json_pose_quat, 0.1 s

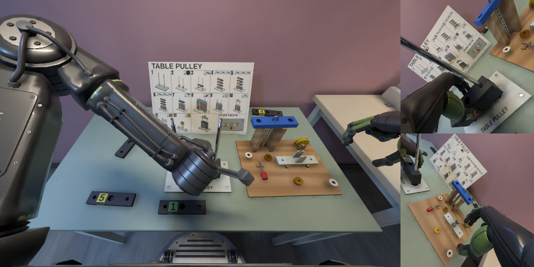R 309 -399 221, 1 1 -100, 91 42 1, 53, tips 15 13 124, 23 80 125, 6 81 125, -10 41 66, -22 39 59. L 344 2 98, 11 14 -98, -98 16 -8, 36, tips 14 -21 124, 23 -73 126, 6 -70 126, -10 -43 56, -22 -42 51. Base. Head 0 49. Camera 99 -2 522, 66 0 -75, 0 -100 0
{"right": {"position": [0.309, -0.399, 0.221], "rotation": [0.003, 0.540, 0.842, 0.007], "gripper": 0.053, "thumb": [0.015, 0.013, 0.124], "index": [0.023, 0.080, 0.125], "middle": [0.006, 0.081, 0.125], "ring": [-0.010, 0.041, 0.066], "little": [-0.022, 0.039, 0.059]}, "left": {"position": [0.344, 0.002, 0.098], "rotation": [0.086, -0.647, 0.758, 0.018], "gripper": 0.036, "thumb": [0.014, -0.021, 0.124], "index": [0.023, -0.073, 0.126], "middle": [0.006, -0.070, 0.126], "ring": [-0.010, -0.043, 0.056], "little": [-0.022, -0.042, 0.051]}, "base": [0.000, 0.000, 0.000], "head": [0.001, 0.848]}

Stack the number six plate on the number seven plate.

{"right": {"ring": [-0.010, 0.040, 0.065], "little": [-0.021, 0.039, 0.059]}, "left": {"position": [0.344, 0.002, 0.097], "rotation": [0.086, -0.646, 0.758, 0.019], "gripper": 0.041, "thumb": [0.014, -0.017, 0.124], "index": [0.023, -0.077, 0.126], "middle": [0.006, -0.074, 0.126], "ring": [-0.011, -0.042, 0.056], "little": [-0.021, -0.042, 0.051]}}
